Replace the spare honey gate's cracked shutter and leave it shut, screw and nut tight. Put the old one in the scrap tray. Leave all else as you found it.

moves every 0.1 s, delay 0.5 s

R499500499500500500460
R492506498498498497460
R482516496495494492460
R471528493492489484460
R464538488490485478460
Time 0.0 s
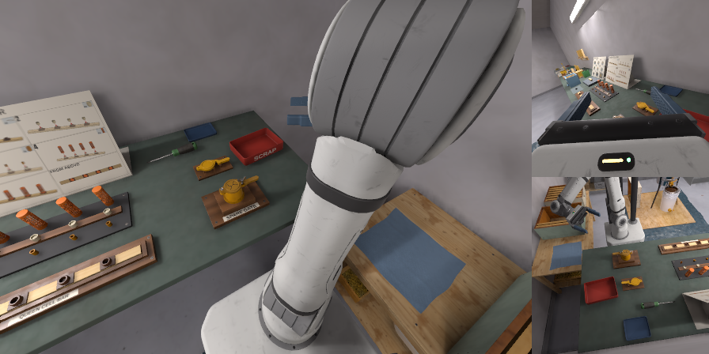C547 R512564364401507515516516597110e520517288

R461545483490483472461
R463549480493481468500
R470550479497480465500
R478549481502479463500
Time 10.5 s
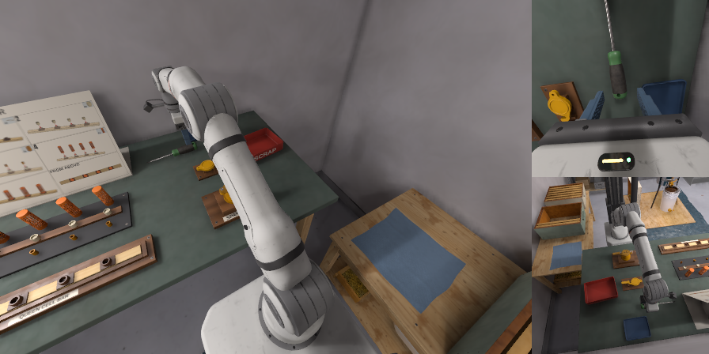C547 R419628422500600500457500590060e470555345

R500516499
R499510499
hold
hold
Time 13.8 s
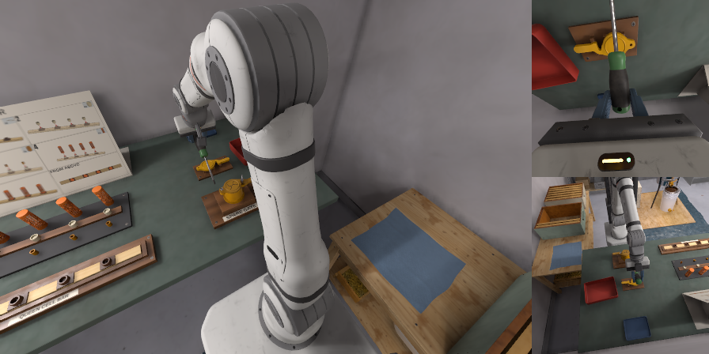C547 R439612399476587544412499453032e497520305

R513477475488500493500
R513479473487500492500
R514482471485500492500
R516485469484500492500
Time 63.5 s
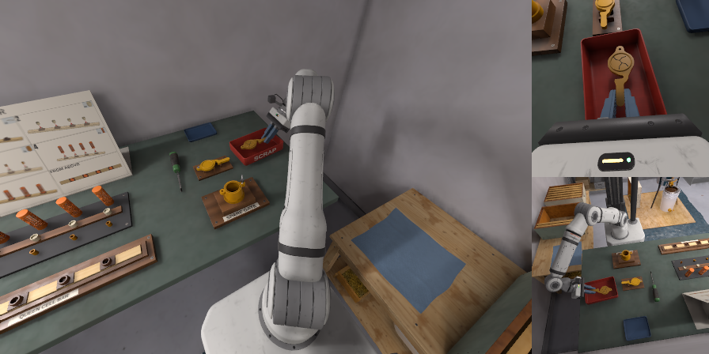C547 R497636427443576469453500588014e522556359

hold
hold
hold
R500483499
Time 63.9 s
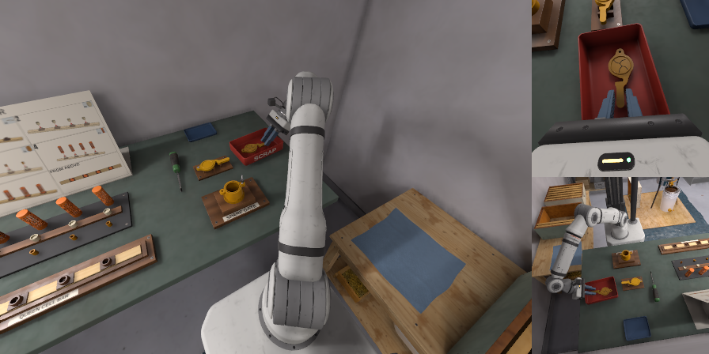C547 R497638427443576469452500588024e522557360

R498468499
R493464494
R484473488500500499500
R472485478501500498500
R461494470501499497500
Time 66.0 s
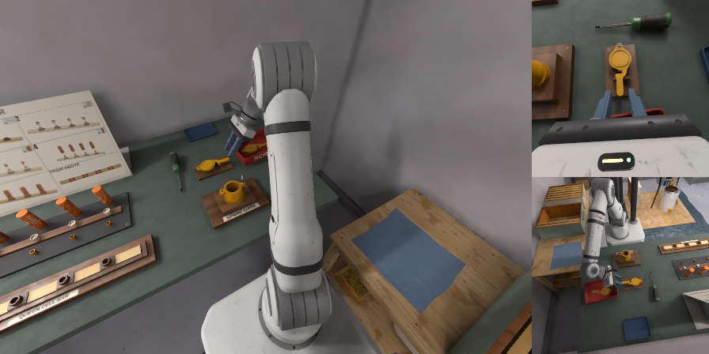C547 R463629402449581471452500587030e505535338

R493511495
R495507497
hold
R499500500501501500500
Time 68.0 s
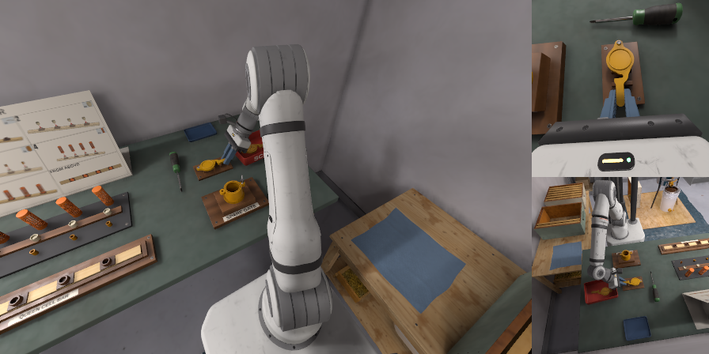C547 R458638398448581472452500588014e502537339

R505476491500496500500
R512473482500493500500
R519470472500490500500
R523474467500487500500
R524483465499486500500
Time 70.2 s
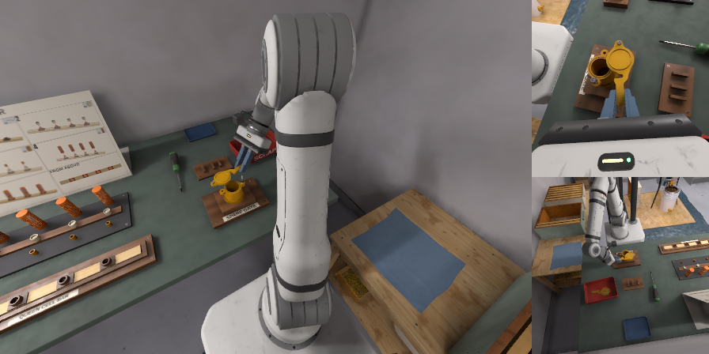C547 R477622370458580457428500570014e509524318

R500501499
hold
hold
R499500499
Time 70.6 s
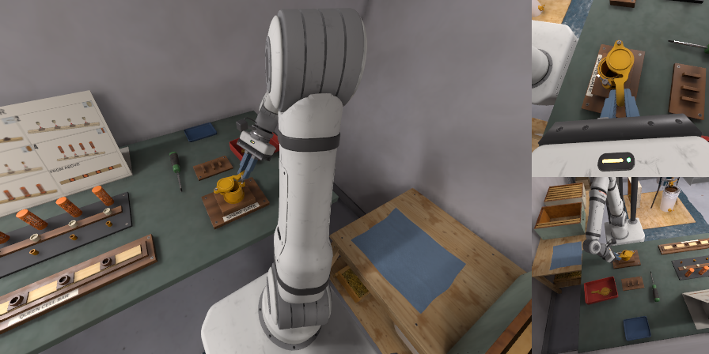C547 R480623365458580457428500570014e511522314

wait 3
R501489502
R503477503501499501494
R501475501506492503500
R498481497512483506500
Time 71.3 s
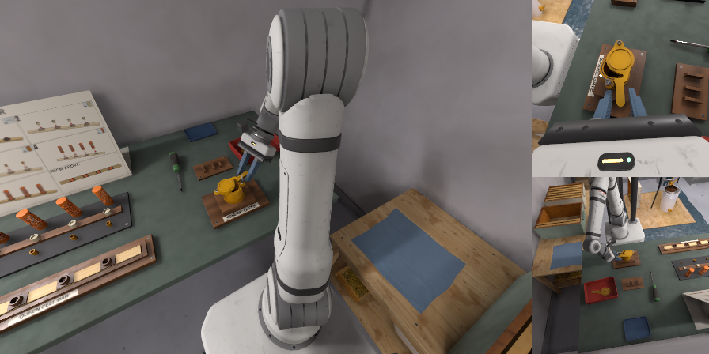C547 R480623365458580457428500570030e511522314

R493488494519471509500
R490493491523462511500
R488496489525457511500
R488496489525456510500
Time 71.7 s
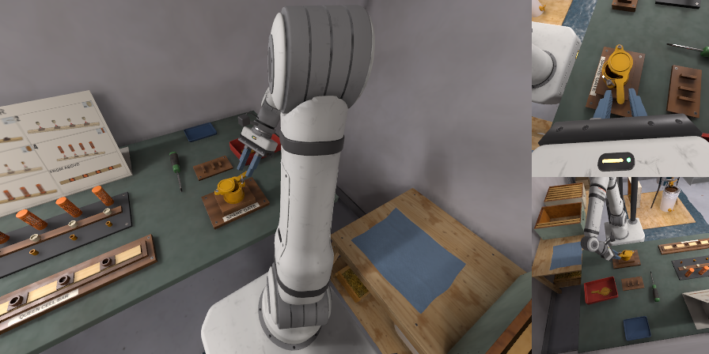C547 R481617366458580458427498569030e511521312

R489496489523454509500
R489496489522453508500
R489498490520453507500
R489498489520453506500
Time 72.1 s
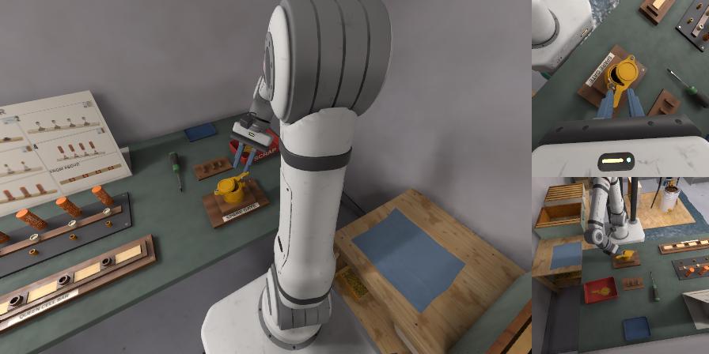C547 R478613363466587465406471518024e510518301

R489499489518452504500
R488500489517451503500
R488501490515451502500
R489502489514450500500
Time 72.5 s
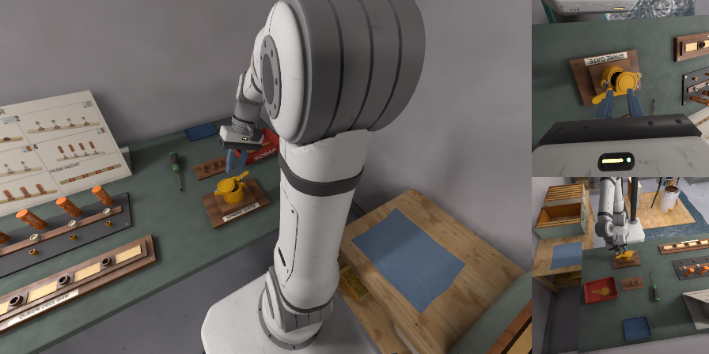C547 R473611358475594475422465448024e510517291

R489503489513450499500
R488504489512450498500
R488504490510451497500
R489504491508455496500
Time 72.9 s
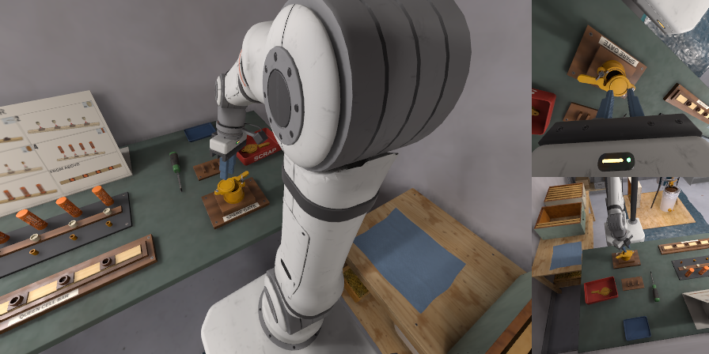C547 R469611355484597484470480407024e511516286

R493507493505469497500
R496510496503483498500
R498507498
hold
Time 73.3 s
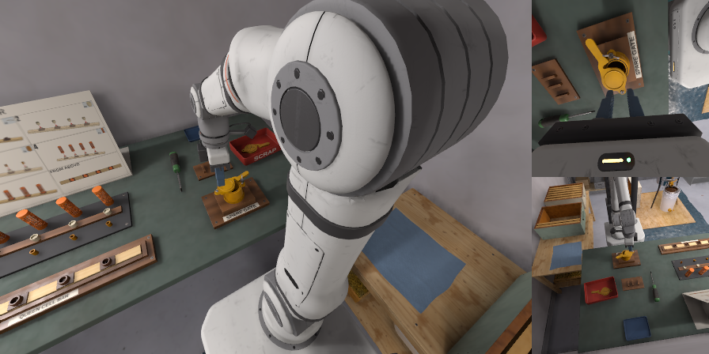C547 R464612350496600495547498412024e513516281

hold
R500501500500500500500
hold
hold
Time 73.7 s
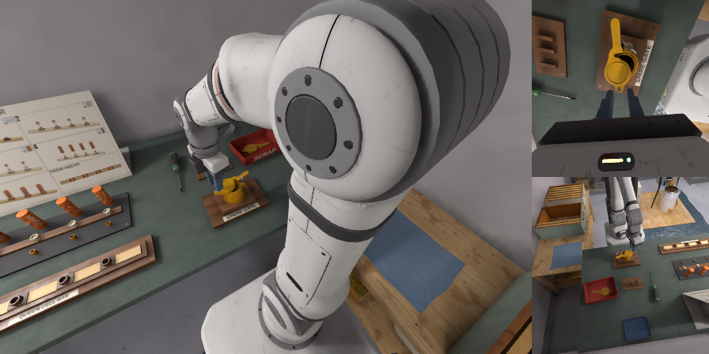C547 R462615348500600500572500431024e513516281

R498505500500500500497
R498509500
R498511500500500500497
R498509500500500500497
R498507500500500500497
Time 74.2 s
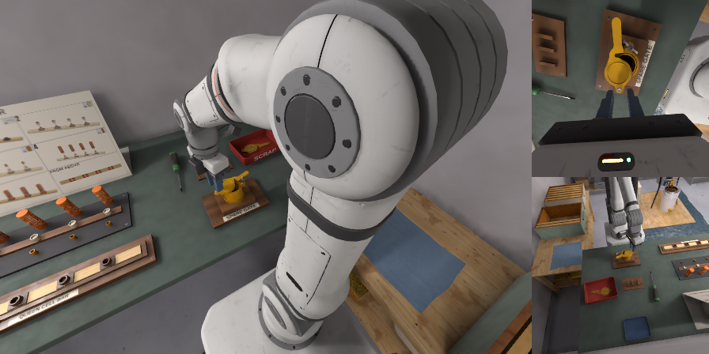C547 R463615348500600500572500431024e513516281

R499506500500500500497
R499504499
hold
hold
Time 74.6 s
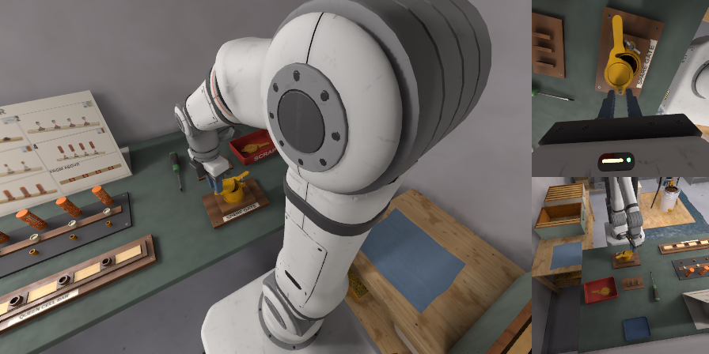C547 R462618348500600500572500431019e512516282

R500500499500500500497
hold
R499501500500500500497
R499501500
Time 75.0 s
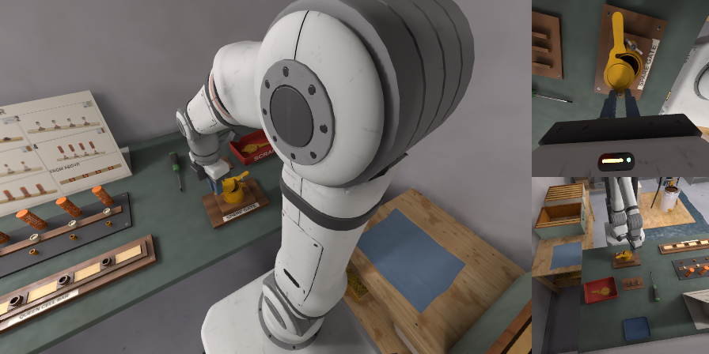C547 R462620348500600500572500431015e511516283

R499501500500500500497
hold
hold
hold
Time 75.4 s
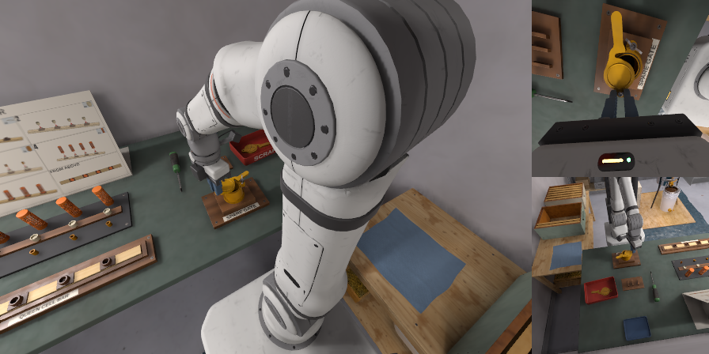C547 R462620348500600500572500431012e511516283

R499498499
R499495499500497499500
R499494499500479500500
R499496500500459500500
R499498500500448500500
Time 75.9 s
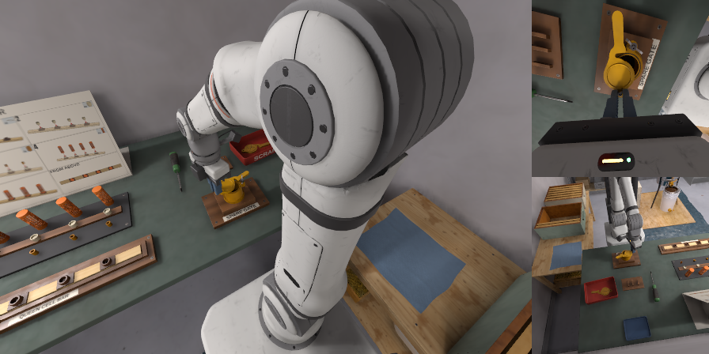C547 R462620348500600500572500431008e511516283

R499499500500446500500
R501500501500446501500
R504500502500450501500
R506501502500468500500
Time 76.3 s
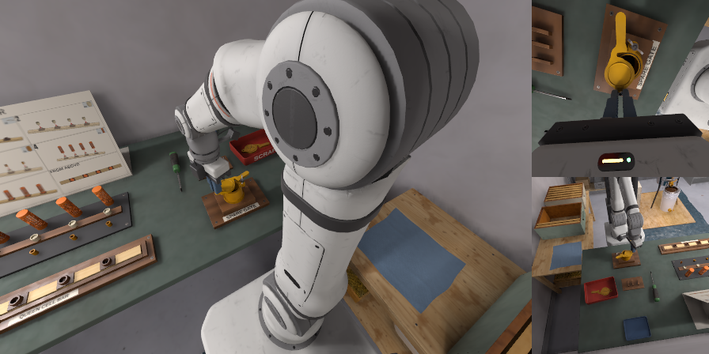C547 R462618348500600500584500446008e511516282

R506501503500487500500
R505501502
R503501501
R501502500
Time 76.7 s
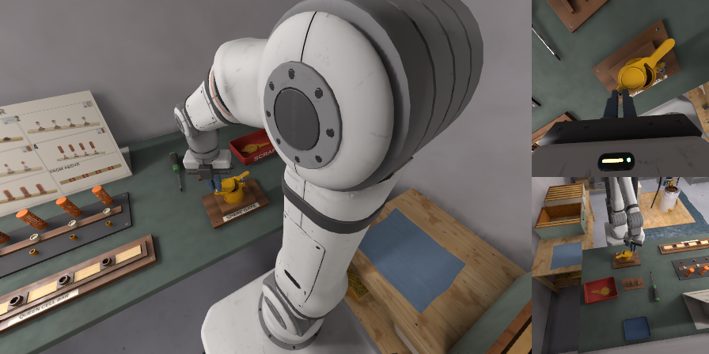C547 R462618349500600500598500520008e512516282

R499503500
R499504500
R499504500
hold
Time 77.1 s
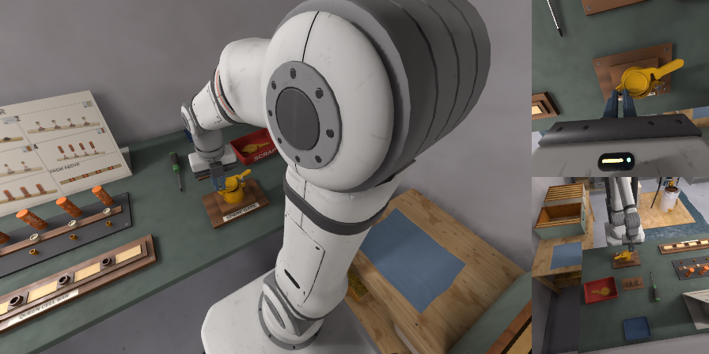C547 R465618350500600500592500539008e512516282

hold
R499501499501524500500
R499501499501549499500
R499501499500562499500
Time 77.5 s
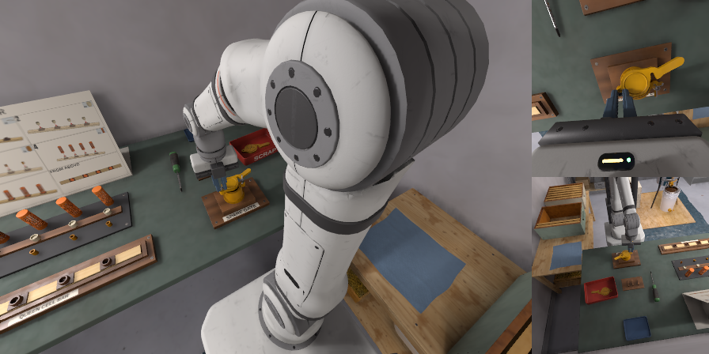C547 R465619350500600500592500538008e511516283

R499501499500563500500
R499501499500563500500
R499501499500562500500
R499501499500562500500
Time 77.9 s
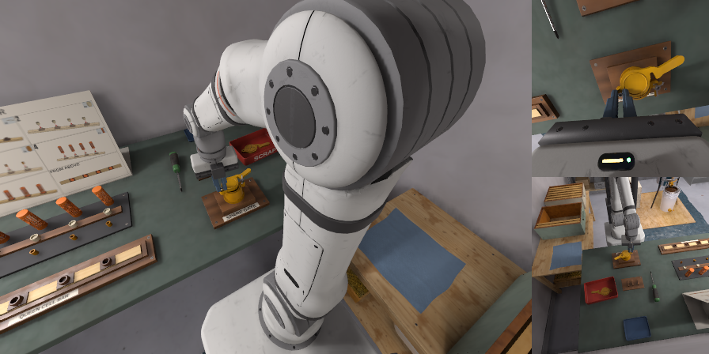C547 R465619350500600501599500517008e512516282

R499501499500563500500
R499501499500563500500
R499501499500562499500
R499501499500562499500
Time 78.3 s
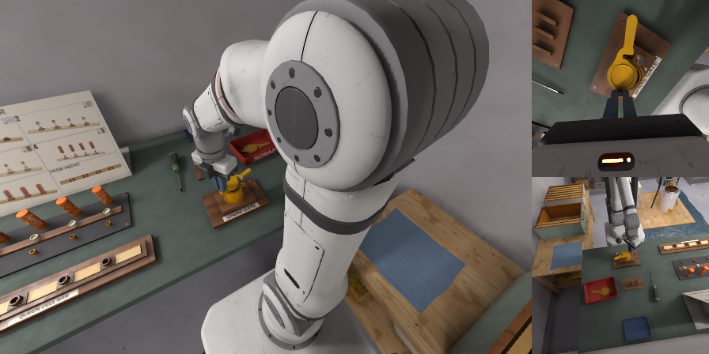C547 R465619350500600500582500443008e512516282

R499501499500563500500
R499501499500563500500
R499501499500562500500
R499501499500562500500
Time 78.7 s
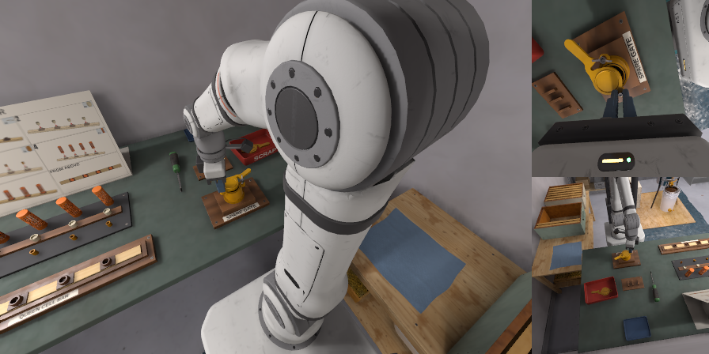C547 R465619350500600500506500400008e512516282

R499501499500563500500
R499501499500563500500
R499501499500562500500
R499501499500562500500
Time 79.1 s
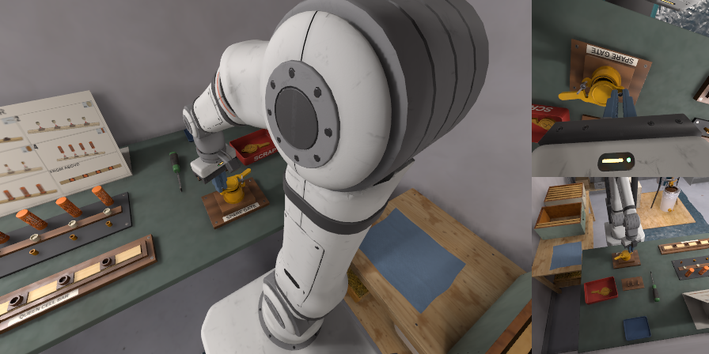C547 R465619350500600500419500441008e512516282

R499501499500563500500
R499501499500563500500
R499501499500562500500
R499501499500562500500
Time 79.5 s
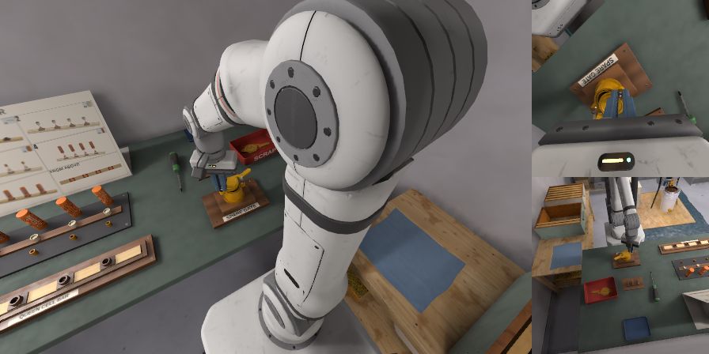C547 R465620350500600500403500526008e512516282

R499501499500563500500
R499501499500563499500
R499501499500558499500
R499500499500537500500
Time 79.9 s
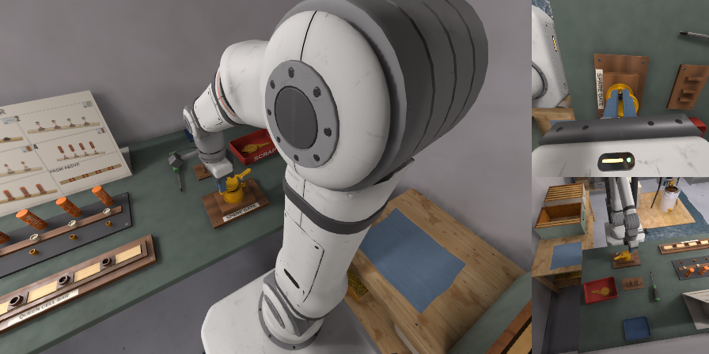C547 R465620350500600500450500586008e512516282

R499498499500515500500
R499498499500503500500
hold
hold
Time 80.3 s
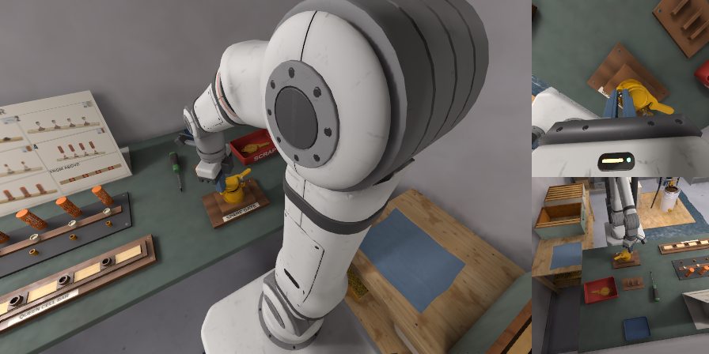C547 R465620350500600500546500589008e511516283

hold
R499499499500500500516
hold
hold
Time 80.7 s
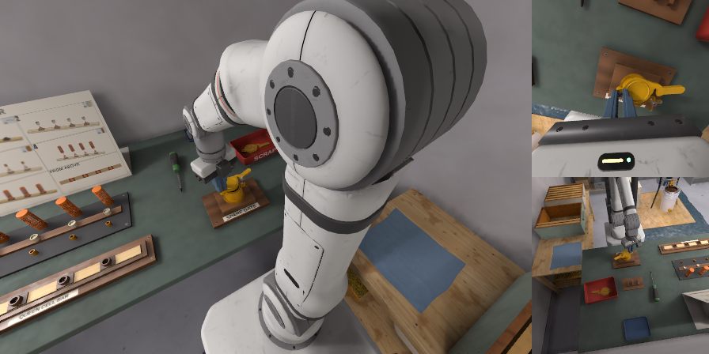C547 R465620350500600500565500576008e512516282

hold
R499501500
hold
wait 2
R500490499500499500500
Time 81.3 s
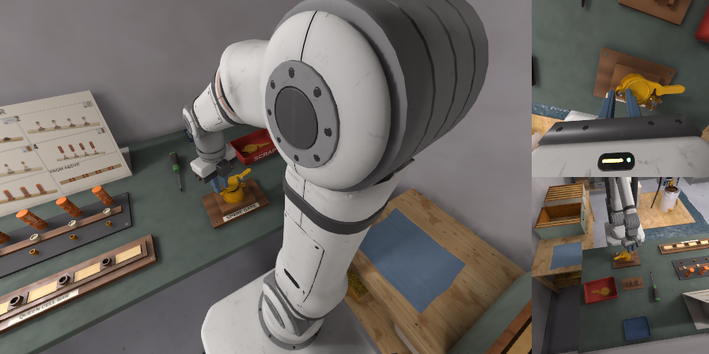C547 R465619350500600500565500576023e512516282

R500481500499498501506
R502479503497490504500
R506485507493480507500
R510491512491470512500
R512495515489463516500
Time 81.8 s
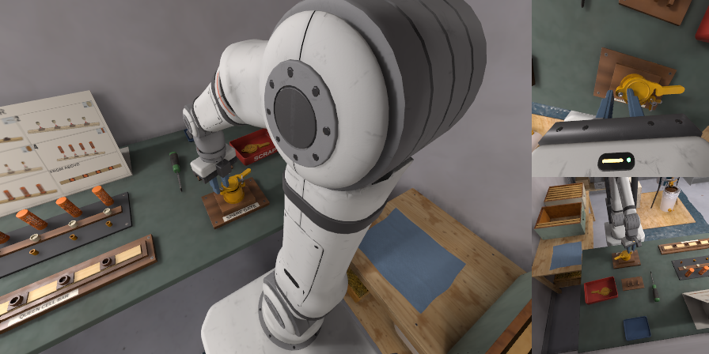C547 R465619350500600500565500576024e512516283

R514497518490460520500
R516499520492459522500
R519501521495460525500
R521503524496461527500
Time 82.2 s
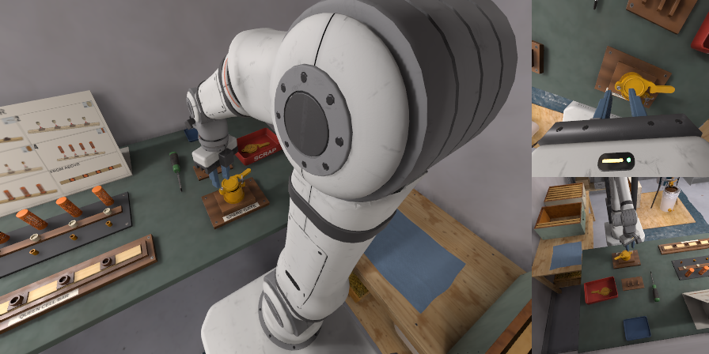C547 R467612352495600495553507585030e513516281

R522505527498463529500
R523507528499465530500
R521508524501471528500
R517509519501477524500
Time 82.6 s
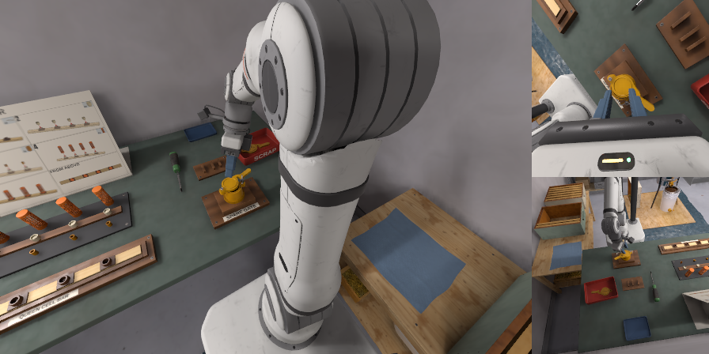C547 R473610359478594474497526596030e510517292

R507510508501486514500
R499510500501495505500
R496506496
hold
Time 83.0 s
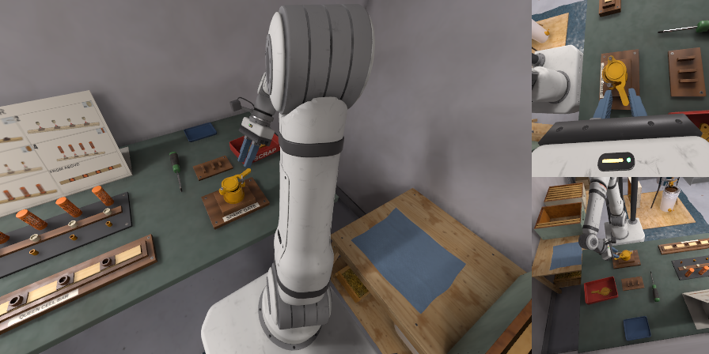C547 R483612369461580453440517578030e511522314

hold
hold
R497505494
R495511489
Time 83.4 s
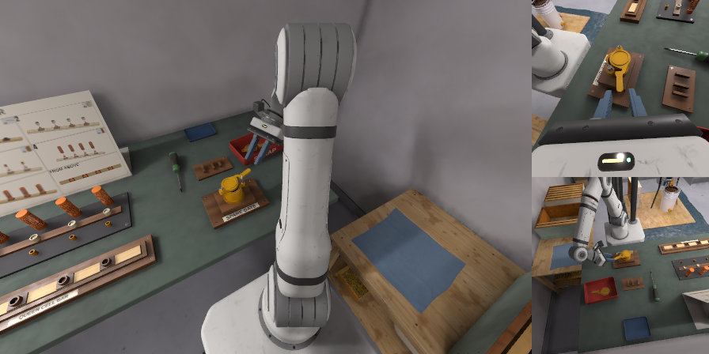C547 R487616374455571445422500563030e513527325

R493513487
R493511489
R493510491
R494509493
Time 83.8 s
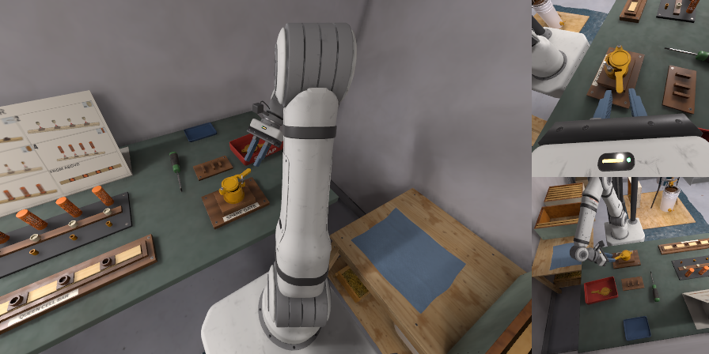C547 R487617374455571445423500563030e513527325

R496506495
hold
hold
hold
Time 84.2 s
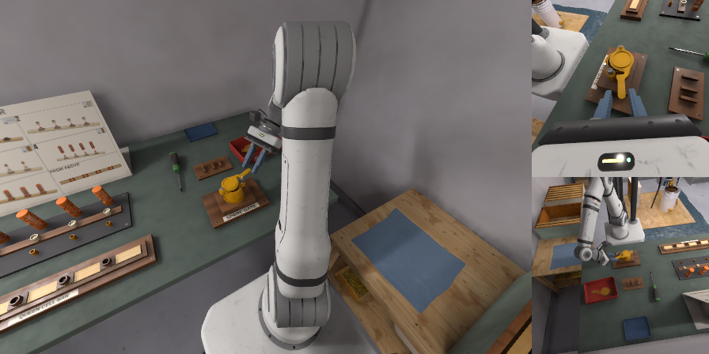C547 R484621369455571445423500563030e512526324

R500500499
R501500498
R503500497500501500500
R503501496500503500500
